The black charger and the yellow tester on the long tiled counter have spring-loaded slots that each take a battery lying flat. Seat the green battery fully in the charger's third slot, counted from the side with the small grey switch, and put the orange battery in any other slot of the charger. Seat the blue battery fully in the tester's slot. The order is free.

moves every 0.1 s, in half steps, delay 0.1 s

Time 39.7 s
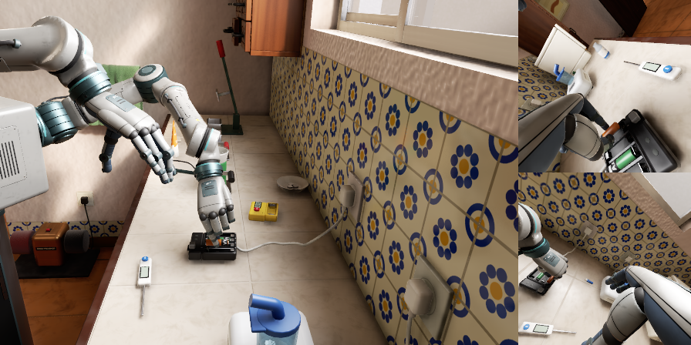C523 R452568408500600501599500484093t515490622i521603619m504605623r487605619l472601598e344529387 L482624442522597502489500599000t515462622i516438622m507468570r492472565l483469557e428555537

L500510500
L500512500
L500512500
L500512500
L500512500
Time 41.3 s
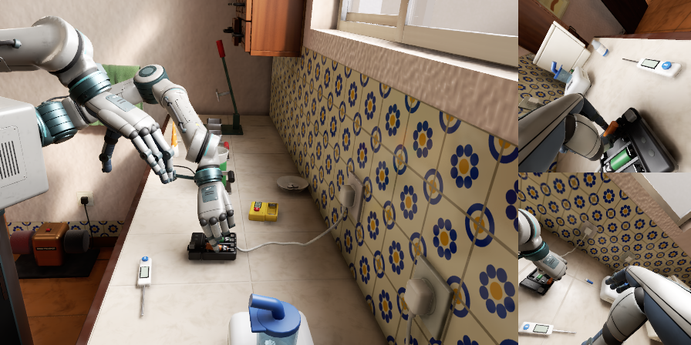C523 R452568408500600501599500484093t515490622i521603619m504605623r487605619l472601598e344529387 L482626442522597502489500599000t516462622i516438622m507468570r492472564l483469557e429556536

L505502502
L507502501
L507504501t501487495
L503508501
L500510500
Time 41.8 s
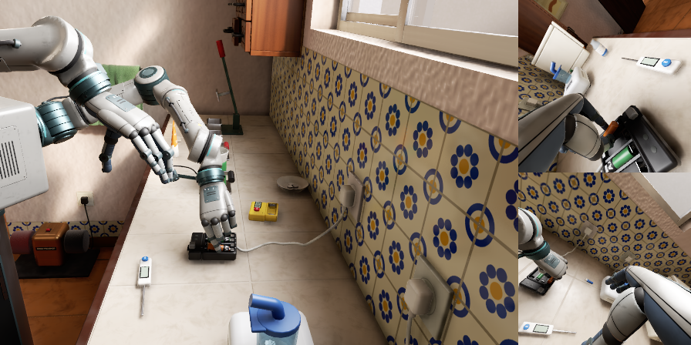C523 R452568408500600501599500484093t515490622i521603619m504605623r487605619l472601598e344529387 L483627442523597502490500600000t516462622i516438622m507468570r492472564l483469557e429557536

L500512500
L500514500
L501516502
L501520502
L502502499
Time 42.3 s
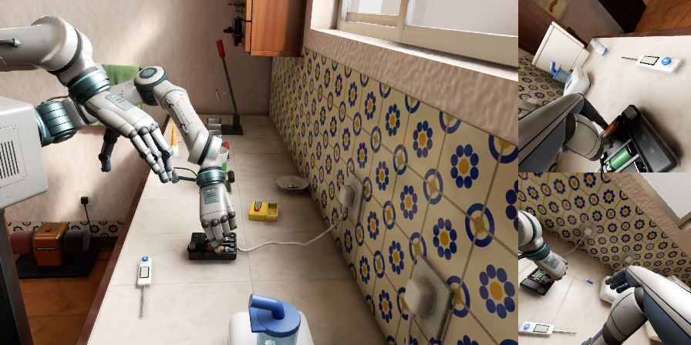C523 R452567408500600500599500484093t515490622i521603619m504605623r487605619l472601598e344529387 L483628442523597502490501600000t515462622i516438622m507468570r492472564l483469557e429557536

hold
hold
hold
hold
hold
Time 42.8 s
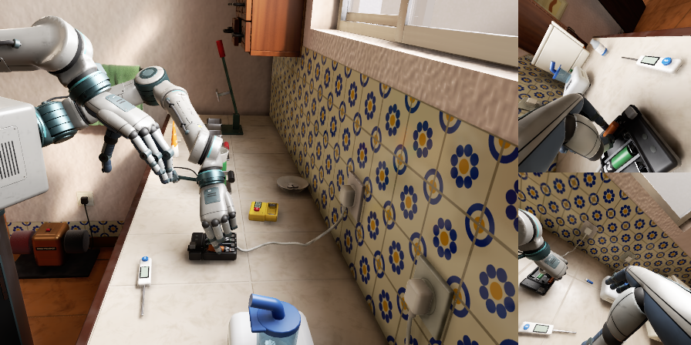C523 R452567408500600501599500484093t515490622i521603619m504605623r487605619l472601598e344529387 L483627442523597502490500600000t515462622i516438622m507468570r492472564l483469557e429557536

L499502503501500502500t501494498i501505499r500500499l501500500
L499500503t500499500i500499500r500500499l500500499
Lt500502500i500498500r499500500l500500501
L500500500t500504500i499496501r499500500l500500501
L500492500t500508500i499495501m500500503r500500503l500500503
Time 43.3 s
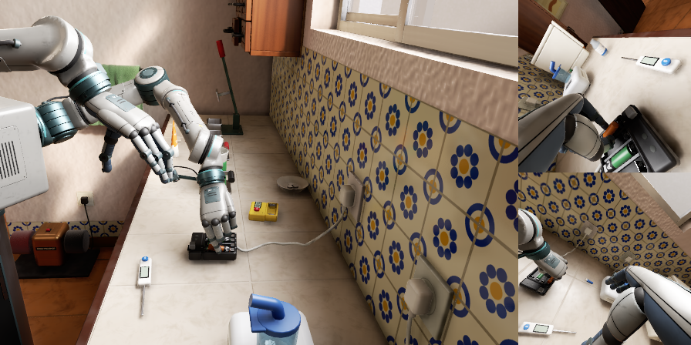C523 R452567408500600501599500484093t515490622i521603619m504605623r487605619l472601598e344529387 L483627442522598502490500600000t515464622i516436623m507468570r492472564l483469556e429557536

L499484498t500508500i499494501m500501507r500500505l500500505
L494482496t500505500i500497500m500498510r500498509l500499510
L487484496i500502500m500498506r500499506l500499506
L490490498m500499504
Lm500499503r500499503l500499502
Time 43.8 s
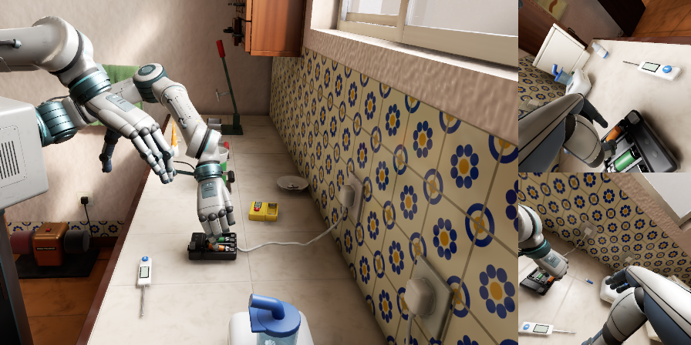C523 R452567408500600501599500484093t515490622i521603619m504605623r487605619l472601598e344529387 L481623442522597503490500600006t515471622i515433623m507466580r492471573l482469565e428554536

L500500500m500499503l500499503
Lm500499503r499498504l500499505
Lt501494500i502503500m499498505
Lt501493500i502505500l500500503
Lt501493499i502506499
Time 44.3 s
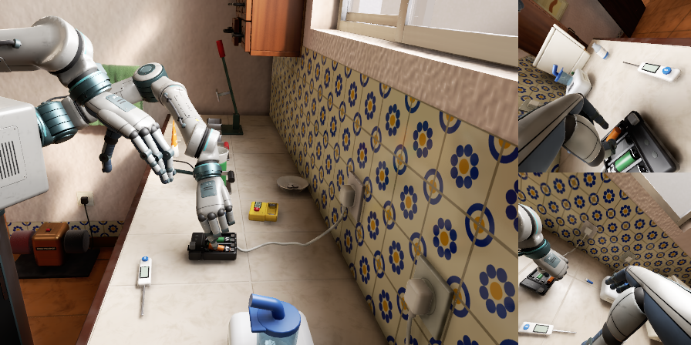C523 R452567408500600501599500484093t515490622i521603619m504605623r487605619l472601598e344529387 L481623442522598503490500600002t516467622i517437623m506464586r491468578l482468570e428554536

Lt501492499i502506499
Lt501492499i502506499
Lt501493499i502505499
Li501505499
Li501502499
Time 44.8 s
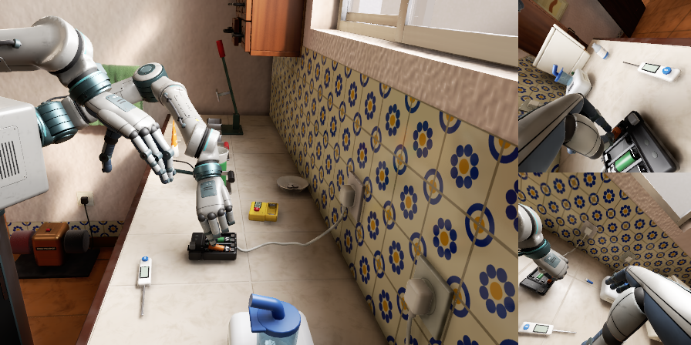C523 R452568408500600501599500484093t515490622i521603619m504605623r487605619l472601598e344529387 L481623442522598503490500600000t517458621i519444621m506464587r491468578l482468570e428554536

hold
Li501500500
hold
Li501500500
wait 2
L500504500
L500510500
L500512500
L500514500t499497499
